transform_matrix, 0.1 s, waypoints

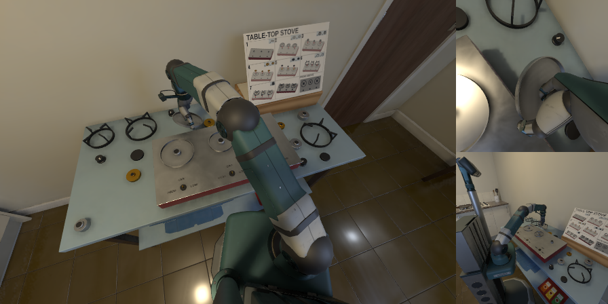R 482 419 98, -51 -40 -76, 60 46 -65, 21, tips 15 22 124, 16 72 126, 6 44 65. Base. Camera 9 183 658, 54 8 -84, 14 -99 0
matrix: -0.610 0.605 -0.513 0.482 0.793 0.460 -0.400 0.419 -0.006 -0.650 -0.760 0.098; gripper: 0.021; thumb: 0.015 0.022 0.124; index: 0.016 0.072 0.126; middle: 0.006 0.044 0.065
base: 0.000 0.000 0.000

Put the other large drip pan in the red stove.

matrix: -0.616 0.639 -0.461 0.482 0.787 0.503 -0.356 0.417 0.005 -0.582 -0.813 0.104; gripper: 0.020; thumb: 0.016 0.022 0.124; index: 0.016 0.071 0.126; middle: 0.006 0.043 0.069
